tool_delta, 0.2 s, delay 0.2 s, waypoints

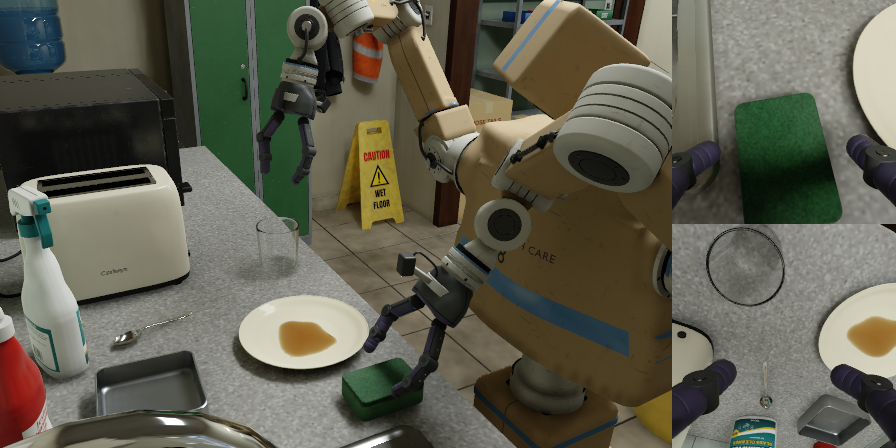R -92 318 951, -20 96 -22, 74 0 -68, 59, tips 0 -38 146, 0 38 147. L 69 477 631, -61 77 -20, -31 0 95, 80, tips 0 48 146, 0 -49 147. Camera 531, 0 40 92, 100 -1 0

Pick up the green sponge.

R500500500500500500499t500499501i500500500 L480500525500500500497t500502500i500502500
